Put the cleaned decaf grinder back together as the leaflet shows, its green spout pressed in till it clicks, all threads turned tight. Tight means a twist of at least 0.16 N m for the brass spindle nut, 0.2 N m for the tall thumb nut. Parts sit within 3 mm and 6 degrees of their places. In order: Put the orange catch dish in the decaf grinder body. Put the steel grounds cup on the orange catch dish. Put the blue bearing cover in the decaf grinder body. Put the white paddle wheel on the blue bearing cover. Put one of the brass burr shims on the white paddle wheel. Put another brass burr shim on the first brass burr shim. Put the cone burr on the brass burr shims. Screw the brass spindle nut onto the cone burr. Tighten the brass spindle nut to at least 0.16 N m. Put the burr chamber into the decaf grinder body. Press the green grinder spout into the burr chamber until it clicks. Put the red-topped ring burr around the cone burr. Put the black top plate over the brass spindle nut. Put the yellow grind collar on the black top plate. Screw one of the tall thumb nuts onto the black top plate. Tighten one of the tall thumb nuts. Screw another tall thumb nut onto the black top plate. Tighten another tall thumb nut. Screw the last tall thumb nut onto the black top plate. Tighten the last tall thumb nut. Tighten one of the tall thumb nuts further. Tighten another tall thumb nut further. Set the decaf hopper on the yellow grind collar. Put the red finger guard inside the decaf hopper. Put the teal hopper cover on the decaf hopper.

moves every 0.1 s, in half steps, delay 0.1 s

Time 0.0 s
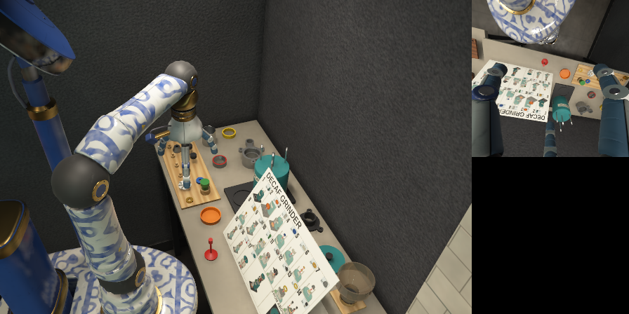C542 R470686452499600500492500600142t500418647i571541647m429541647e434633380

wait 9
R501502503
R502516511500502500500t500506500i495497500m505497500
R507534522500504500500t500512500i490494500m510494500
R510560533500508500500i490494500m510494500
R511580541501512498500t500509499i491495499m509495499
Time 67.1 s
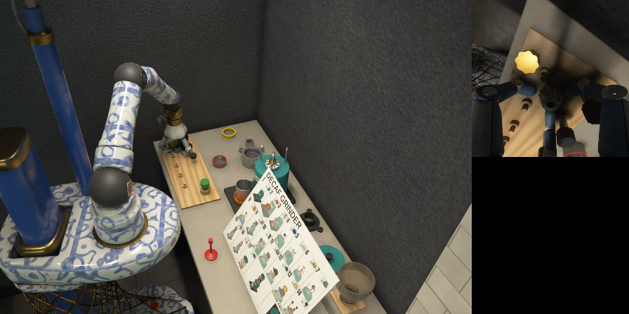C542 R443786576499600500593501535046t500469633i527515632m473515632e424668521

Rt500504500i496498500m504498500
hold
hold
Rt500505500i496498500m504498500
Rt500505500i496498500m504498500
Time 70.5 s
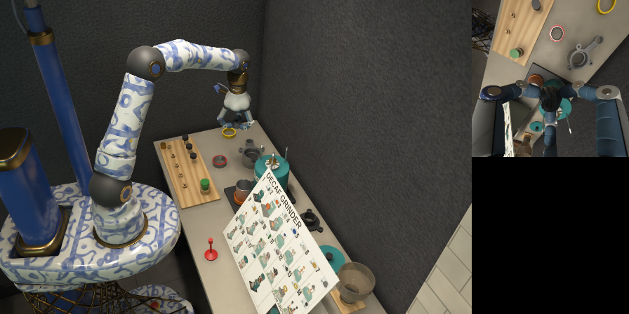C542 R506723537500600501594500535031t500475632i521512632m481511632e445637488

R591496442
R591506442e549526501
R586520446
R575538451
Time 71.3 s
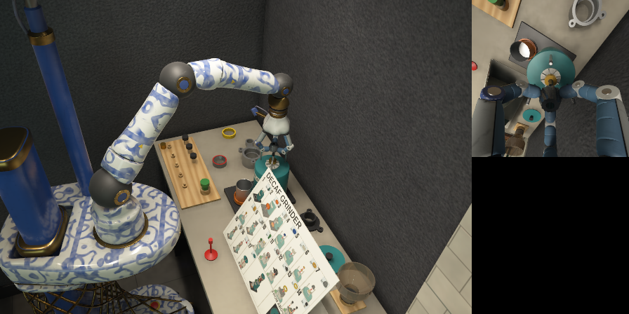C542 R535731519499600500594501535031t500475632i521512632m481511632e464647487

R500502500
hold
hold
R500504500
R500508500
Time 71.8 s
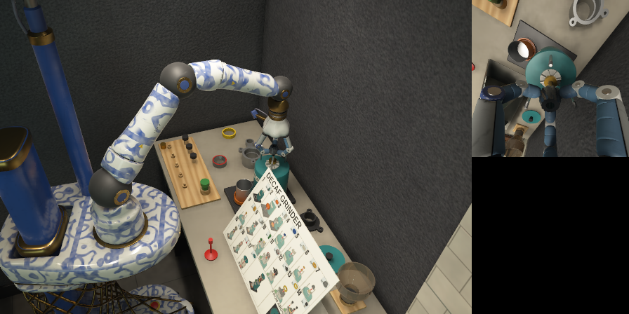C542 R535734519500600500594500535031t500475632i521512632m481511632e464647488

R500512500i489495494m509495495
R500512500
R501514498
R501514498
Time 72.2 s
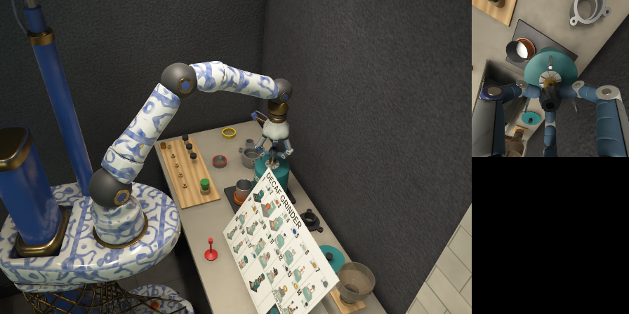C542 R535737519500600500594500535031t500476632i520512632m481511632e465648488

R498520499
R498524499
R500522500
R500516500
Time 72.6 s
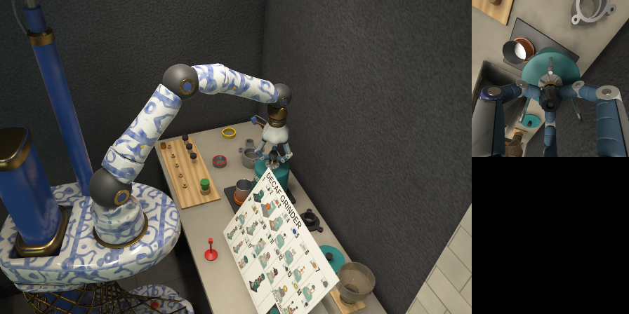C542 R535741519500600500594500535031t500476632i520512632m481511632e466649489

R498512499
R498510499
hold
hold
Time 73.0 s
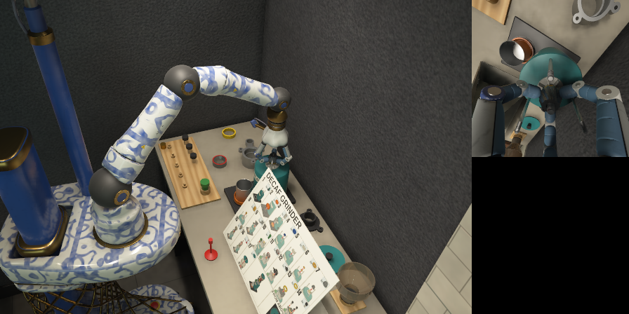C542 R535744519500600500594500535031t500476632i520512632m481511632e466650489

hold
Rt500505497i492496496m508496496
R500498500t500502499i497499499m503499499
R500496500t500499500i501500500m499500500
Rt500498500i501501500m499501500
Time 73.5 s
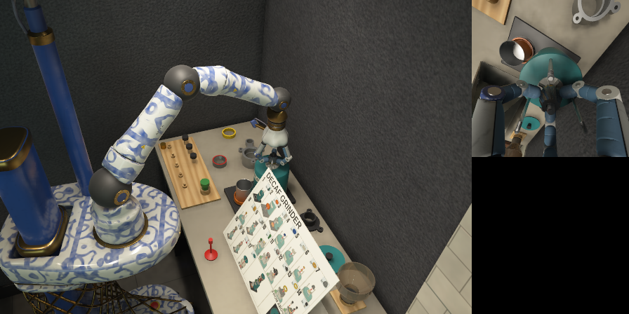C542 R535744519500600500594500535031t500476632i520512632m481511632e467650489

R501492498t500497500i502501500m498501500
R501488498t500497500i502502500m498502500
R500474500t500495500i505503500m494504500
R500460500m494503500
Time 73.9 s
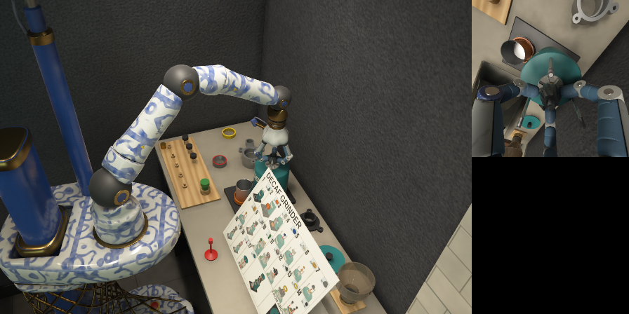C542 R535742519500600500594500535036t500473632i522514632m479513632e466650489

R500446500t500497501i504502500
R500444500m497501500
R500462500
hold
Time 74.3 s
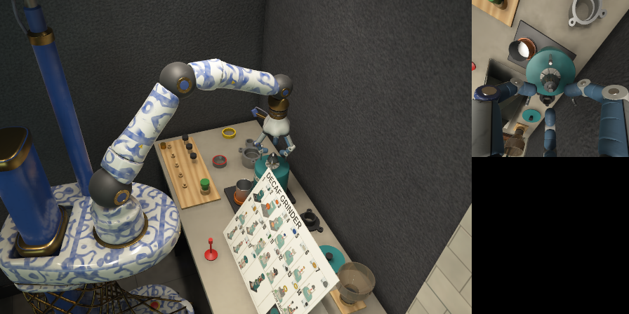C542 R535731519500600500594500535046t500469633i527516632m473515633e464647487

hold
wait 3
Rt500498502i502501502m498501502
Rt500487510i511506510m489507510
Rt500469515i527515515m473516515
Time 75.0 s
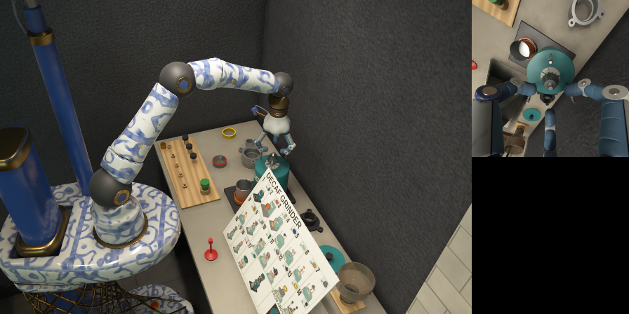C542 R535731519500600500594500535049t500468634i528517633m472516634e464647487

Rt500457512i536520513m464521513
Rt500466505i533518505m468519505
Rt500477499i521512499m480512499
hold
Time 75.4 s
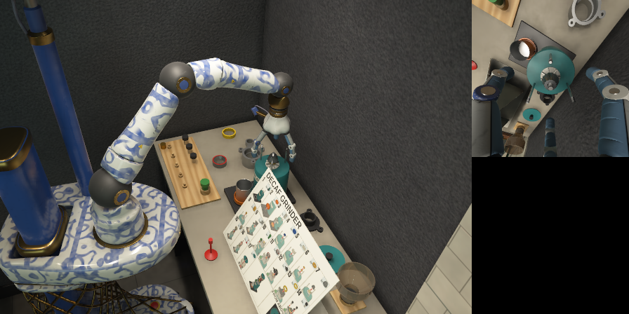C542 R535731519500600500594500535134t500425648i565537648m434538648e464647487

hold
Ri501501500
R493488503500498500500t500508500i495497500m504497500
R482468510500494500500t500513500i490494500m510494500
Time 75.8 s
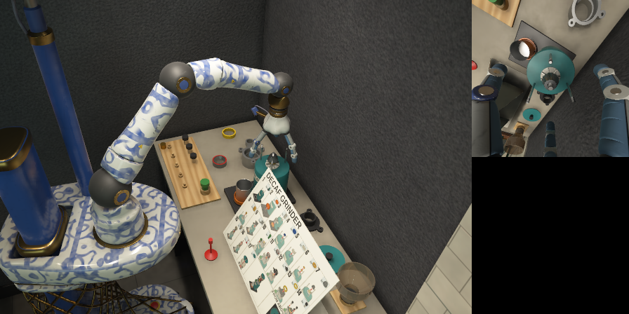C542 R535731519500600500594500535142t500418647i571541646m430541647e464647487

R459458523500486500500i490494500m510494500
R430466540500478500500t500508499i491495499m509495499
R411482552500470500500t500506500i490494500m509495500
R405498557500462500500t500505500i490494500m510494500e445472507
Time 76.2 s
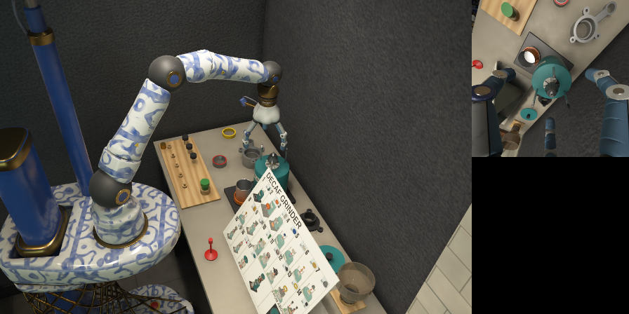C542 R524724525500600500589500547119t500432647i559534647m441534647e458642486

R403508556499458502500t500505500i489494500m510494500
R405516557499456502500t500506500i490494500m510494500
R406522555499456502500t500507500i490494500m510494500
R404526554500456500500t500508500i489494500m510494500
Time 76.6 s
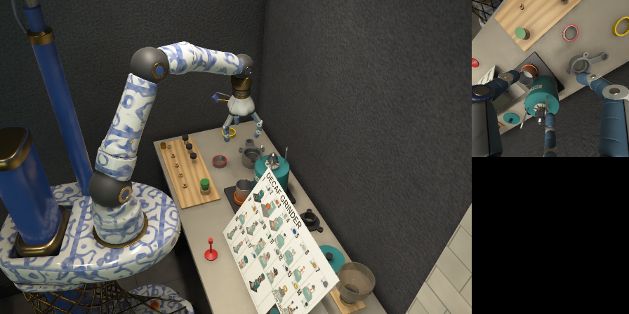C542 R504726537500600500570500571096t500439647i546527647m453527647e447637487

R404528554500456500500t500508500i490494500m510494500
R407530554499456502500t500509500i490494500m510494500
R410534553501458503500t500509500i490494500m511494500
R410538553502458501500t500509500i489494500m511494500
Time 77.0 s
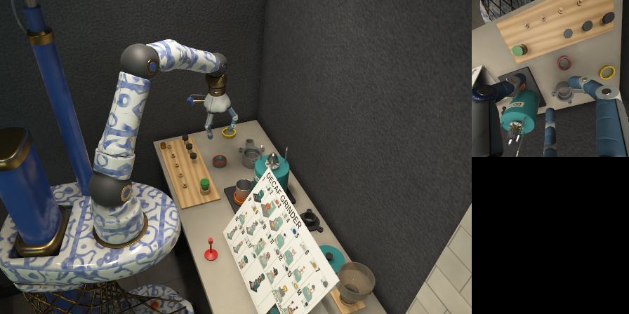C542 R484732548500600499544501590072t500449647i535520647m464520647e441636489

R407538554502456501500t500512500i490494500m511494500
R408540552500456500500t500512500i495498500m505497500
R411544552500456500500t500512500i496498500m504497500
R411546552500456500500t500509500i499500500m501499500e475524538
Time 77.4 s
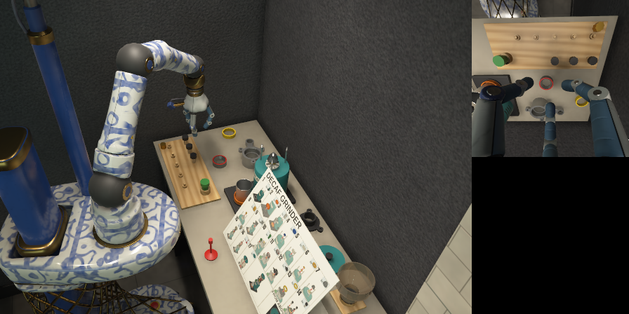C542 R465741559501600499513500599048t500463647i525515647m475515647e436638494

R412548550501456503500t500503499i493496498m507496498e475528541
R413552548501458503500t500502500i499499500m501500500
R416556548502458501500t500502499i499499499m502499499
R419562547500456500500t500508498i495497498m506497498
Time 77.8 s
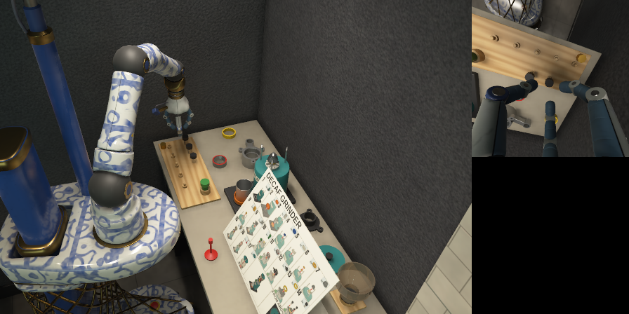C542 R446752570500600499481501598038t500469647i522513646m478513646e431644503

R424566543500458500500t500502500i502501500m499501500
R433572540502464501500t500501500i499499500m501499500
R447568530502474501500t500499501i504502501m496502501
R470560516503484499500i502501501
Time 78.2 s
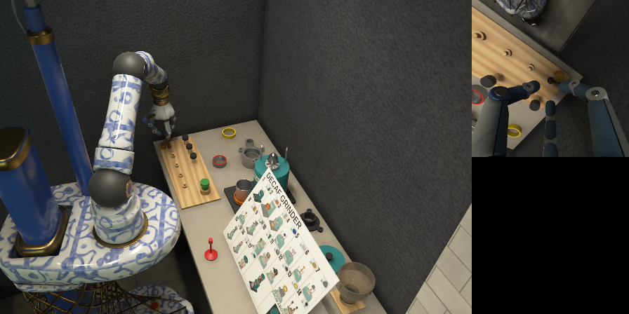C542 R431766579500600499454501589035t500472646i521512646m479512646e427654513

R486540507503490499500
R496518502
hold
hold
